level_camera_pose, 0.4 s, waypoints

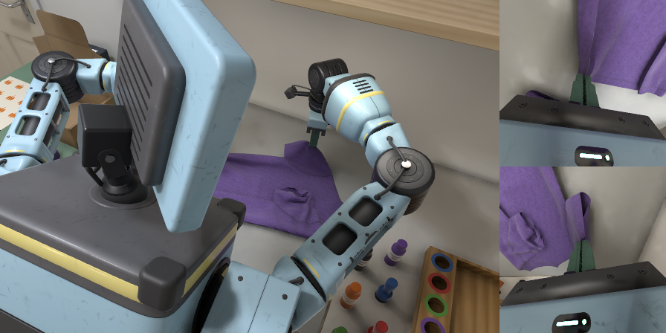R 188 645 680, 0 100 0, 26 0 97, 2. L -135 709 700, 1 100 0, -27 0 -96, 3. Base. Camera 743, 1 74 67, 100 -2 0
R547661420500600500526500597002 L466677425501600500473500404003 B500500500

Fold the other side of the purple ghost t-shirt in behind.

R544653408500600500526500597000 L466675423501600500473500404000
